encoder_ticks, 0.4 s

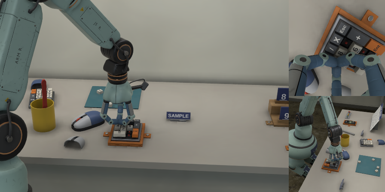R joints 37 12 119 11 40 134, 307 -245 833, 0 0 -100, -100 -1 0, 0, tips 0 -6 132, 6 4 133, -7 3 132. Torso joints 145. Base. Camera -994 -471 1592, 89 10 -45, 11 -99 0
2474,2189,3397,2172,2507,3574,0,0,-6,132,6,4,133,-7,3,132,145,0,0,2048

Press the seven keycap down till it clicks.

2475,2182,3396,2171,2515,3575,24,0,14,116,-20,-11,105,20,-12,105,144,0,0,2048
